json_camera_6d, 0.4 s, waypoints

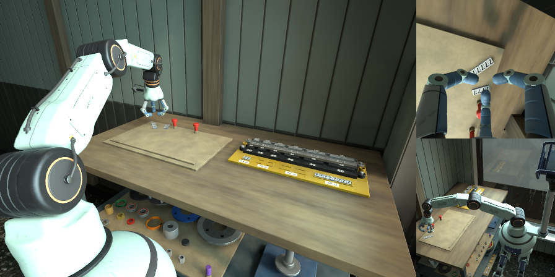R -258 -117 1131, -7 81 59, 69 -39 61, 29, tips 0 -22 133, 19 11 133, -19 11 133. Base. Camera 414, 0 -92 -40
{"arm": {"position": [-0.258, -0.117, 1.131], "rotation": [-0.722, -0.448, 0.527, 0.688, -0.386, 0.614], "gripper": 0.029, "thumb": [0.000, -0.022, 0.133], "index": [0.019, 0.011, 0.133], "middle": [-0.019, 0.011, 0.133]}, "base": [0.000, 0.000, 0.000]}

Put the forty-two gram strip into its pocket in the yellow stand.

{"arm": {"position": [-0.268, -0.091, 1.152], "rotation": [-0.749, -0.445, 0.491, 0.657, -0.405, 0.636], "gripper": 0.029, "thumb": [0.000, -0.023, 0.133], "index": [0.019, 0.011, 0.133], "middle": [-0.019, 0.011, 0.133]}, "base": [-0.001, 0.000, 0.000]}
